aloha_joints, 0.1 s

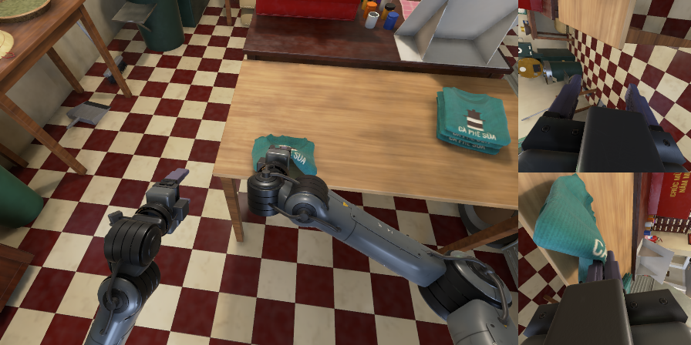R joints 58 16 -72 97 -22 -89 2, 622 -4 913, 86 -15 -49, 50 4 86, 7. L joints -7 14 -12 138 17 -75 -88, 488 235 906, 82 1 -57, -57 -1 -82, 70. Torso joints 316. Base. Head 8 58. Camera 228 9 1435, 53 7 -85, 14 -99 0
[-0.120, 0.249, -0.206, 2.411, 0.296, -1.308, -1.537, 0.75, 1.011, 0.280, -1.254, 1.695, -0.380, -1.557, 0.036, 0.07, 0.316, 0.000, 0.000, 0.000, 0.139, 1.011]

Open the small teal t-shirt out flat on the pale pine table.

[-0.120, 0.248, -0.205, 2.411, 0.296, -1.308, -1.537, 0.75, 0.979, 0.255, -1.181, 1.675, -0.405, -1.563, -0.017, 0.06, 0.317, 0.000, 0.000, 0.000, 0.137, 1.011]
